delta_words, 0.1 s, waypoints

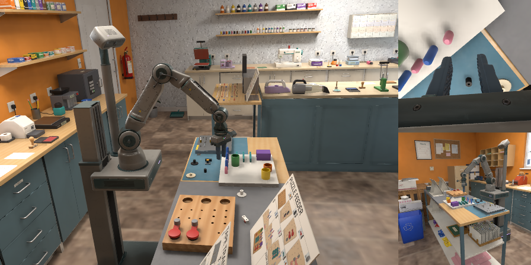R 87 683 1519, -1 100 -1, -68 -1 -73, 32. Base. Camera 814, -1 34 94, 100 4 0

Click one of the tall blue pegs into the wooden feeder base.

R right 21 down 10 away 49 ccw 1 B500500500
